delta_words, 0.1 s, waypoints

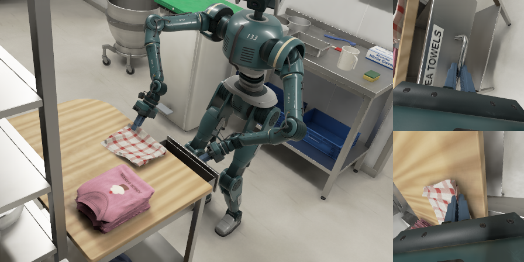R -125 1067 1460, -41 82 -39, 60 57 56, 3. L 173 1184 1410, -81 54 -24, 42 81 41, 10. Base. Camera 1892, 8 58 81, 99 -14 0

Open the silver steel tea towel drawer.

R right 0 tipaway 0 close 3 L right 15 up 2 away 14 tipaway 2 cw 2 tipright 1 close 2 B501500500
